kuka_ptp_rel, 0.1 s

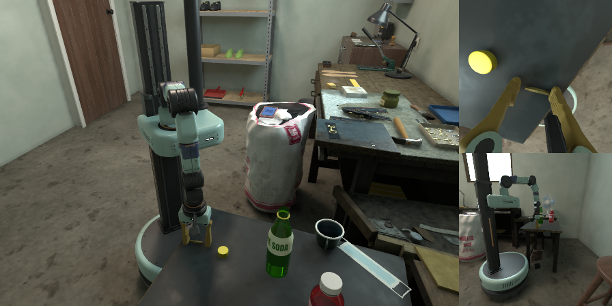R joints 13 71 99 0 10 26, 334 -63 512, 0 0 -100, -64 -77 0, 53. Torso joints 528. Camera 918 -297 1167, -75 45 -49, 51 86 0

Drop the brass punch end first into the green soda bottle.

PTP_REL {A1 -0.02, A2 -0.09, A3 0.36, A4 0.16, A5 -0.28, A6 -0.11}
GRIP(42.8)
